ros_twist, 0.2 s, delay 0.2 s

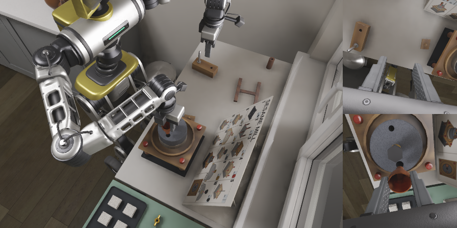R 399 -99 240, 0 0 -100, 98 22 0, 34. L 352 219 317, 0 0 -100, 27 -96 0, 44. Base. Camera 716 -427 1033, -36 40 -85, 78 62 -3

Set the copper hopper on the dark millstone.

right_twist: {linear: {x: 0.003, y: 0.001, z: -0.052}, angular: {x: 0.00, y: 0.00, z: 0.00}}
right_gripper: {position: 0.024}
left_twist: {linear: {x: 0.000, y: 0.000, z: 0.000}, angular: {x: 0.00, y: 0.00, z: 0.00}}
left_gripper: {position: 0.044}
cmd_vel: {linear: {x: 0.000, y: 0.000}, angular: {z: 0.00}}
